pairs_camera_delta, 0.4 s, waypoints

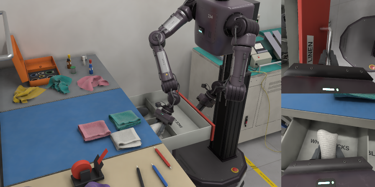R 83 212 1715, -47 88 6, -64 -38 67, 38. L 342 113 1915, -55 74 37, 78 29 56, 12. Base. Camera 1744, -1 -86 -50

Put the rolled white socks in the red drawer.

R: position x=-14 y=+4 z=+35 rotation rx=+0.0 ry=+0.0 rz=-0.1 grip=-1 | L: position x=+7 y=+0 z=+1 rotation rx=+0.1 ry=+0.6 rz=-0.5 grip=-12 | base forward=+0 left=+0 turn_left=+0.0
